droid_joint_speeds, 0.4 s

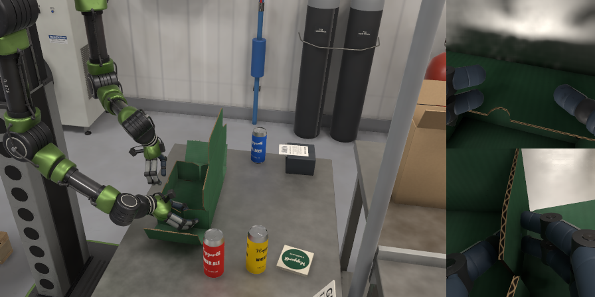R joints 8 -11 76 81 -59 6, 514 -141 38, 84 20 -51, 19 -98 -8, 0, tips 0 -8 145, 12 7 147, -12 5 144. L joints -48 -6 100 -30 -107 -43, 361 -3 81, 23 -18 -96, 2 98 -18, 56, tips 0 36 134, 12 -36 135, -12 -38 136. Torso joints 738. Base. Camera 797 -1140 943, -16 84 -52, 98 19 1

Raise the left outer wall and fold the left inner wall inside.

[0.00, 0.00, -0.01, 0.00, 0.00, 0.00, 1.00, 0.000, 0.000, 0.000, 0.000, 0.000, 0.000, 0.000, 0.000, 0.000, 0.91, -0.36, 0.70, 0.23, 0.13, -0.99, 0.56, 0.000, 0.000, 0.000, 0.000, 0.000, 0.000, 0.000, 0.007, -0.003, 0.000, 0.000, 0.000, 0.000]
